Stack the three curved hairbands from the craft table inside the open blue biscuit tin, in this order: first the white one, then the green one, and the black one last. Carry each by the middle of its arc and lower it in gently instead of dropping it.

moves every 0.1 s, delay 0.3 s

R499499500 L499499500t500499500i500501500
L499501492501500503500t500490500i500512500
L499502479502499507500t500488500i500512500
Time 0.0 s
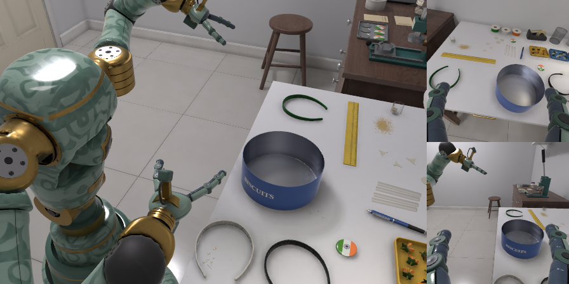C541 R490596340529507596596493472083t500451596i500549597e432635290 L505589443584550477477495403083t500550596i500451597e431599493

L500504471503499510500t500489500i500511500
L500505471503499510500t500492500i500510500
L499507473502498510500t500494500i500511500
Re500500500 L498508474502498510500t500495500i500511500e593525466
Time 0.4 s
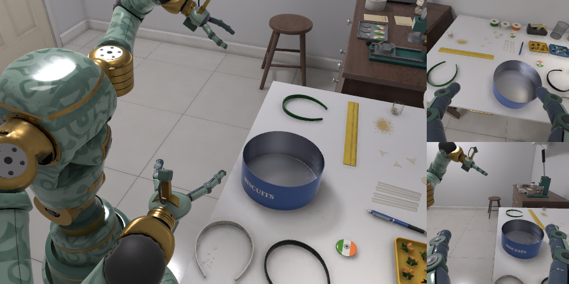C541 R490596340529507596596493472083t500450596i500549597e432635290 L505591436579558480478496403064t500538597i500463597e444595493

L498509471502498511500t500495500i500511500e581517456
L497511462504498514500t500494500i500510500e562494454
Re500500500 L497515455505498517500t500493500i500505500e544480456
R498500500e501500499 L498521450505498514500t500492500i500504500e533477459
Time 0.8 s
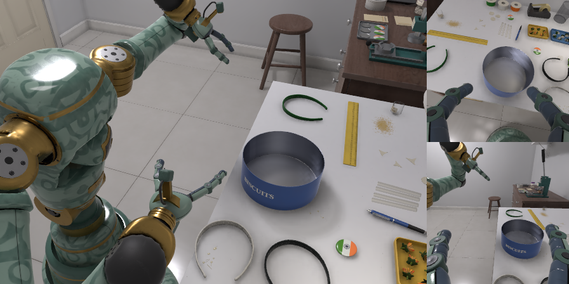C541 R491596340529507596596494472083t500450596i500549597e432635290 L506595424569570483481495402045t500531597i500475597e479602481

Re502502501 L498528447503498510500t500496500e527479459
L498535447502499507500t500495500e521482459
L498540449502499506500t500496499i500506498e518484460
L498544453502499506500t500492498i500512496e517493457
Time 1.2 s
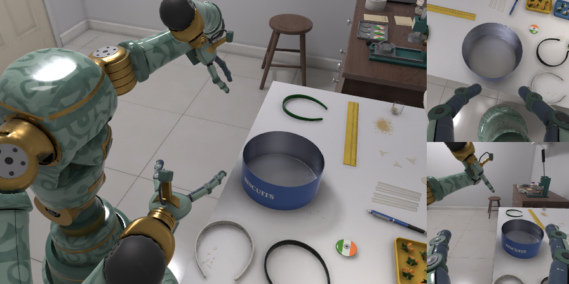C541 R490596340529507596596493472083t500450596i500549597e432635290 L505604403554584490485498401031t500523597i500481597e495593463

L498547457501499506500t500498500i500499500
L499548464501499505500
L499546471501500504500
L498544479501500504500
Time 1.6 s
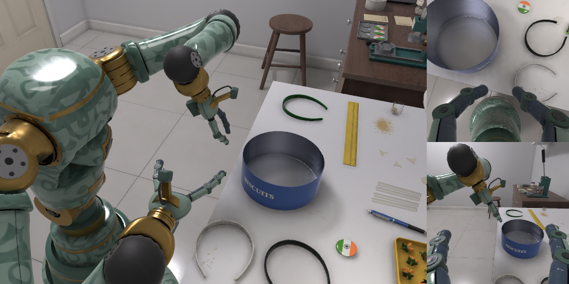C541 R490596340529507596596493472083t500450596i500549597e432635290 L505626380545589494487499401020t500517596i500487596e503591445

L498543486i500499500
L499537492500500501500
L499528497500500501500
L499517500
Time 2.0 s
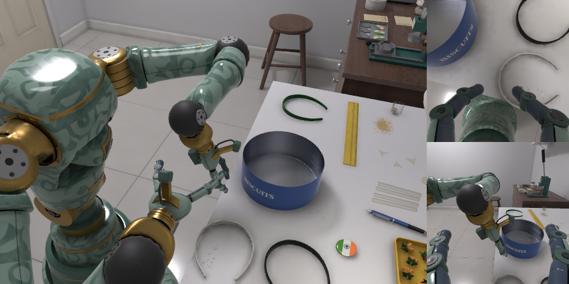C541 R490596340529507596596493472083t500450596i500549597e432635290 L505645371541591495487500401026t500518597i500482597e507601433

hold
hold
hold
hold
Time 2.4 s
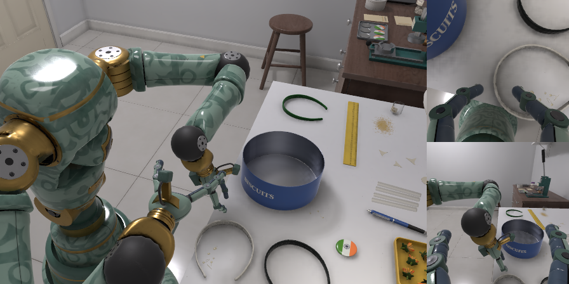C541 R490596340529507596596493472083t500450596i500549597e432635290 L505651371541591495488500401026t500518597i500482597e507606432

hold
L499499502
hold
R499499501
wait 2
L502510502
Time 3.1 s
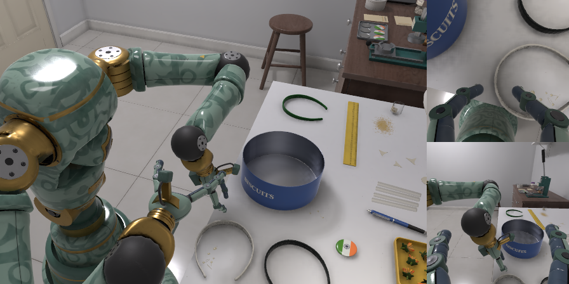C541 R490596340529507596596493472083t500450596i500549597e432635290 L504651371541591495488500401026t500518597i500482597e507606432

L504521502
L504524502500499500500e499512500
L502522501e500508500
L501519501
L500517501
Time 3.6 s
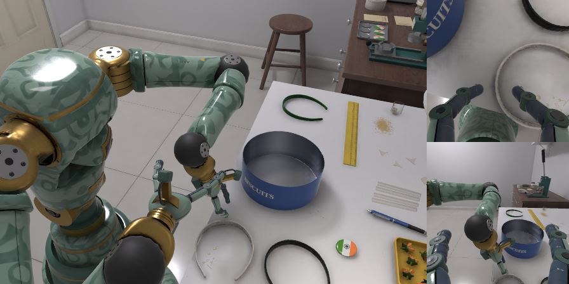C541 R490596340529507596596493472083t500450596i500549597e432635290 L506659371540591496488500401026t500518597i500482597e507610433

L499515501
L499513501
L500508501
hold
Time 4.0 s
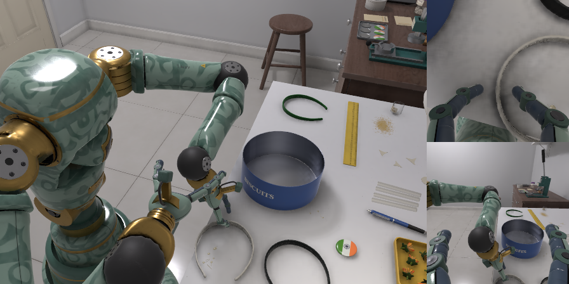C541 R490596340529507596596493472083t500450596i500549597e432635290 L506667371540591496488500401026t500518597i500482597e506614432

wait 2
Lt500494500i500505500
hold
Lt500494500i500505500
Lt500494500i500505500
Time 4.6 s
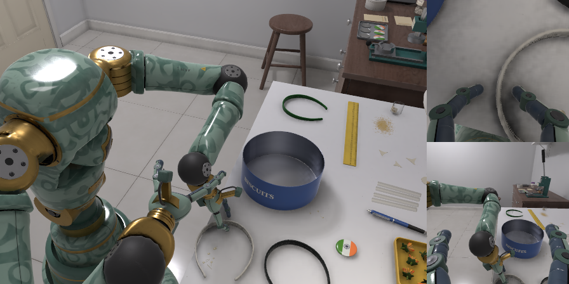C541 R490596340529507596596493472083t500450596i500549597e432635290 L506668371540591496488500401024t500517597i500483597e506615432

Lt500494500i500505500
Lt500494500i500505500
Lt500494500i500505500
Lt500494500i500505500
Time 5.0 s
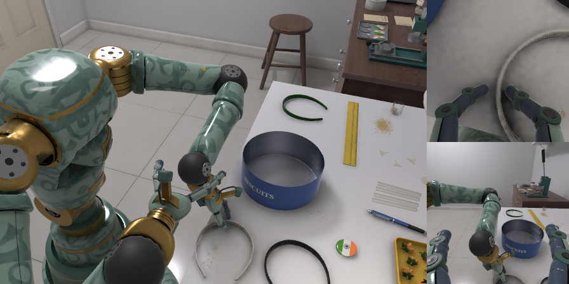C541 R490596340529507596596493472083t500450596i500549597e432635290 L506668371540591496488500401011t500510597i500488597e506615432

Li500505500
Lt500496498i500506498
Lt500489493i500517490
Lt500483488i500525482
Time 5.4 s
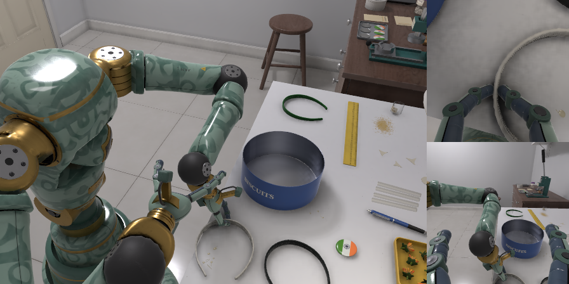C541 R490596340529507596596493472083t500450596i500549597e432635290 L506668371541591496488500401001t500504597i500492597e506615432

Lt500482487i500526481
Lt500482488
L499492501
L499478501499501500500
L500466501
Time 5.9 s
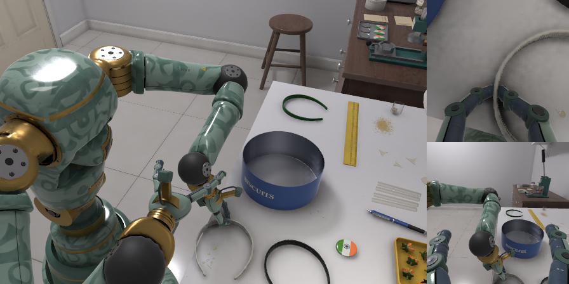C541 R490596340529507596596493472083t500450596i500549597e432635290 L506668371540591496488500401000t500502596i500494596e506615432

L500459502
L504456506500501500500
L509457513500502500500
L518464524500502501500
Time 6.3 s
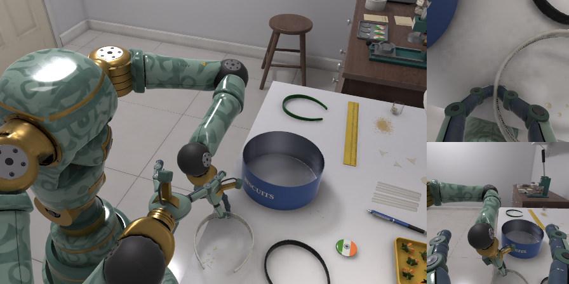C541 R490596340529507596596493472083t500450596i500549597e432635290 L507656372540591494488499401000t500502596i500494596e507608434

L529473536499503501500
L537481545499504500500
L541488550499504500500
L542492551499503500500e477499543
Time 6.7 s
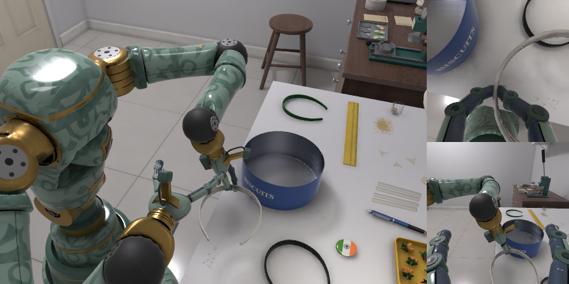C541 R490596340529507596596493472083t500450596i500549597e432635290 L515640381539592493484499401000t500502596i500494596e504600447

L542494551499503500500
L540495550499504499500
L537498546500504499500
L529504536500503500500
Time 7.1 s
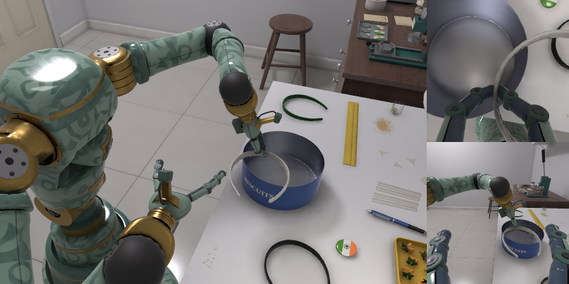C541 R490596340529507596596493472083t500450596i500549597e432635290 L530637400539592490480498402000t500502596i500494596e494600467

L518510523500502500500
L509509512
hold
L499501500
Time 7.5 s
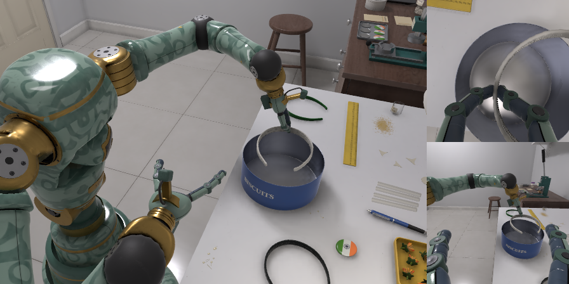C541 R490596340529507596596493472083t500450596i500549597e432635290 L545637418538591487475497403000t500502596i500494596e488602473

hold
L499499500
L499504499
L498513497501498499500
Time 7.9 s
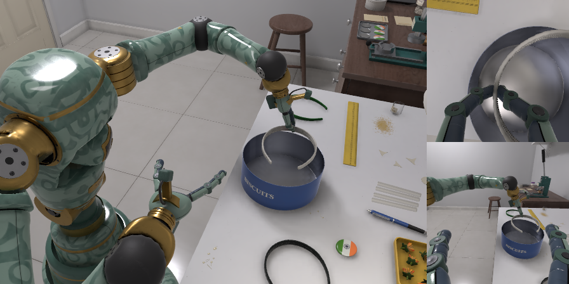C541 R490596340529507596596493472083t500450596i500549597e432635290 L546640420539591487475497403000t500502596i500494596e488603473

L497522496502497499500
L498527497
L499529498
L499530499
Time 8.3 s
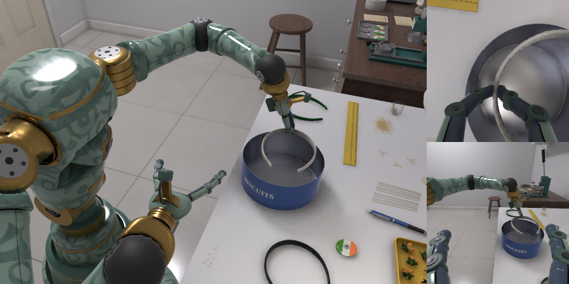C541 R490596340529507596596493472083t500450596i500549597e432635290 L546645419540591489477499403000t500502596i500494596e489604473

L499529499
L499528499
L499523499e504505495
L499515500
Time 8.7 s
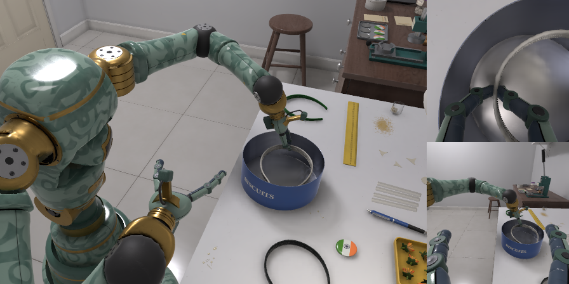C541 R490596340529507596596493472083t500450596i500549597e432635290 L546657418539591490477499403000t500502596i500494596e490609472

L499508500500500499500
L499506500
L499504500
hold
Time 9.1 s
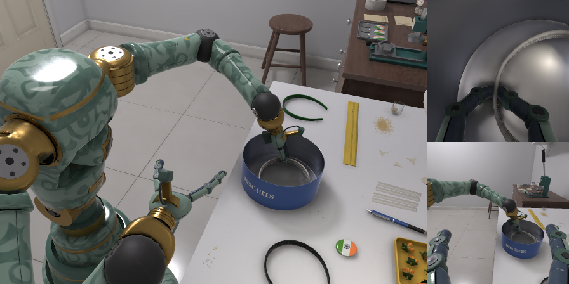C541 R490596340529507596596493472083t500450596i500549597e432636290 L546666418540591490477499403000t500502596i500494596e491610471

hold
L499499500
hold
hold
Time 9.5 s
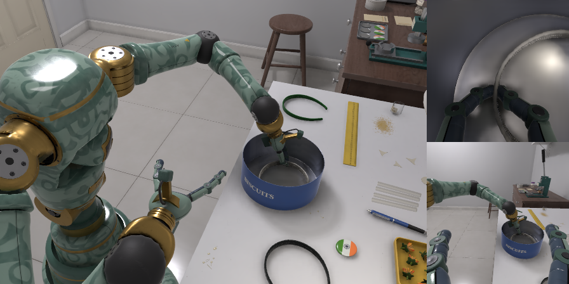C541 R490596340529507596596493472083t500450596i500549597e432636290 L546667418540591490477499403000t500502596i500494596e491611470

hold
L499499499
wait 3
Lt500491495i500514492
Lt500501500i500501500
Lt500502500i500498500
Lt500504500i500496500
Lt500508500i500494500
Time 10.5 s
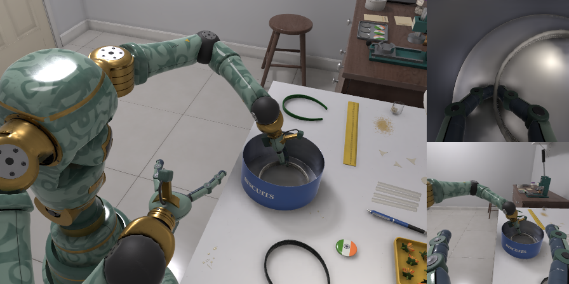C541 R490596340529507596596493472083t500450596i500549597e432636290 L546667418540591490477499403000t500503596i500494596e491611470

Li500494500
Li500498500
hold
L499492500500499500500
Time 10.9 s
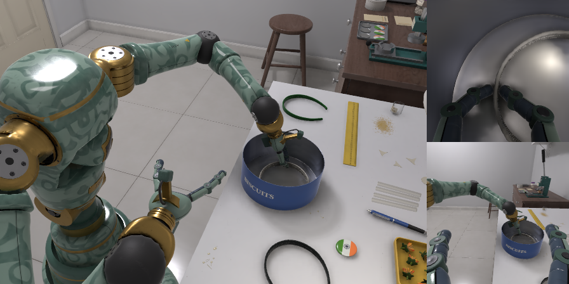C541 R490596340529507596596493472083t500450596i500549597e432636290 L546667418540591490477499403010t500510596i500489597e491611470

L499480500500496500500
L498468501500493500500
L499460502500491500500
L500459507500489499500
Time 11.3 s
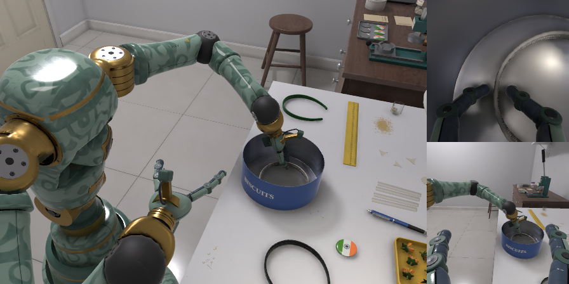C541 R490596340529507596596493472083t500450596i500549597e432636290 L546663418540591491480499402014t500513597i500488597e491610471

L501463516501486499500
L502472527501482499500
L505483539501477499500
L507495549501473499500
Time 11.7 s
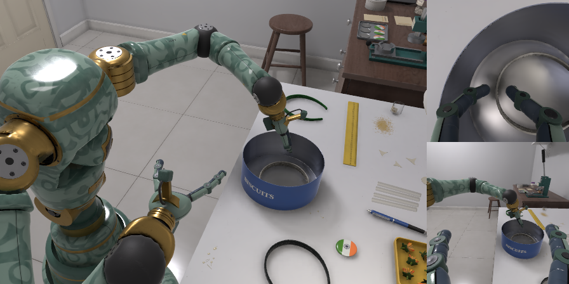C541 R490596340529507596596493472083t500450596i500549597e432636290 L546649420542591496493499400014t500513597i500488597e489605472

L507503556501472499500
L507508560501472499500
L508509562501472499500
L508509562501472499500e495498505
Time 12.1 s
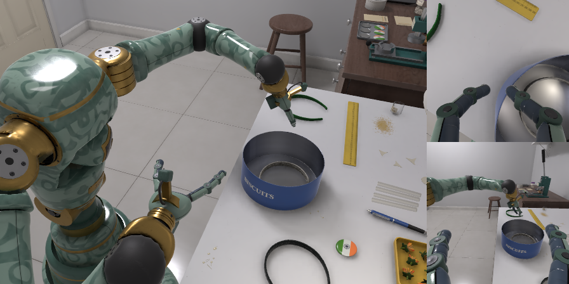C541 R490596340529507596596493472083t500450596i500549597e432636290 L549644442541590515534500406014t500513597i500488597e484605477

L508509561501472498500
L508508558501474498500
L507508554501476499500
L505505544501480499500
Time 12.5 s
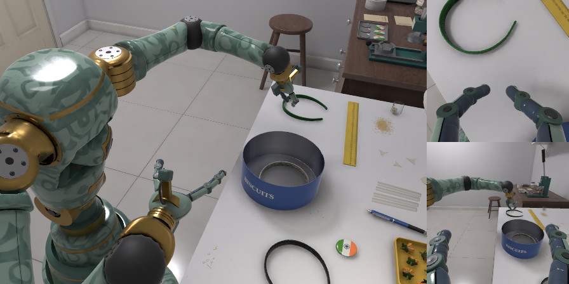C541 R490596340529507596596493472083t500450596i500549597e432635290 L553648469532589532569500428014t500513597i500488597e480605480

L503503531501486499500
L502502518501492499500
hold
L499499501500499500500
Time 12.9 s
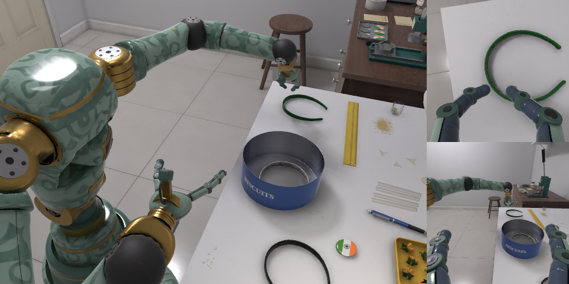C541 R490596340529507596596493472083t500450596i500549597e432635290 L555651487523589540587500450014t500513597i500488597e483606479

hold
hold
L498510502t500506500i500494500
L496520505
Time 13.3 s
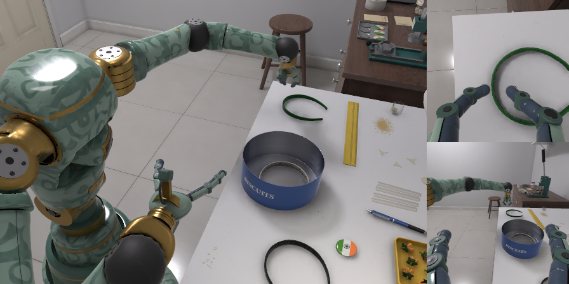C541 R490596340529507596596493472083t500450596i500549597e432635290 L555652490521588542589500454014t500513597i500488597e483606478

L496523506
L497520504
L498518502
L499516500
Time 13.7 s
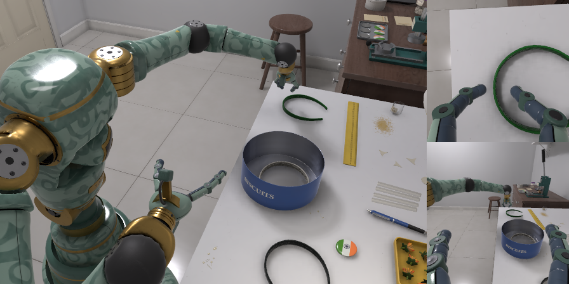C541 R490596340529507596596493472083t500450596i500549597e432635290 L555660492521588542589500454025t500518597i500483597e483608478

L499514499
L499512500
L498507500
L499502499
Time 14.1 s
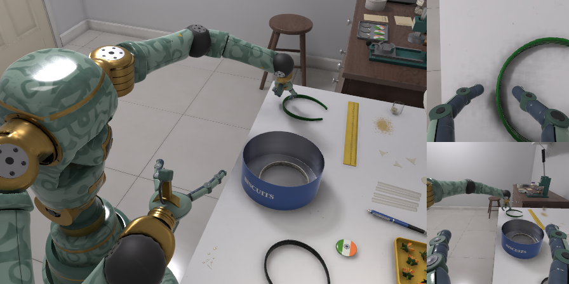C541 R490596340529507596596493472083t500450596i500549597e432635290 L555666493521588542589500454026t500519597i500482597e484610477

hold
hold
Lt500495500i500505500
hold
